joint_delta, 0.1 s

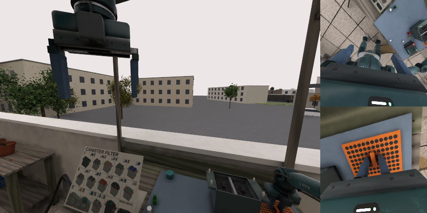R joints 56 73 -77 41 -81 60 1, 394 -717 31, 14 -10 -99, -58 -82 0, 27. L joints 165 -3 -134 56 -10 111 -138, 352 20 607, 0 0 -100, 0 -100 0, 110. Torso joints 479. Base. Camera 118 -27 607, 95 -29 -14, -29 -96 0

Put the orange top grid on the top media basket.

R500501500501499500501494 B500500500
